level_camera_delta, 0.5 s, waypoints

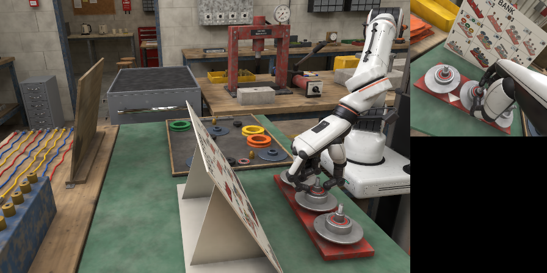R 272 442 704, 5 99 -10, -99 4 -11, 19, tips 24 39 154, 24 94 156, 9 64 89, -14 60 80, -31 60 72. Base. Camera 501, -1 37 93, 100 3 0

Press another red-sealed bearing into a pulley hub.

R500504500500500500485t501505498i500496499m500499500r500500500l501500500 B500500500
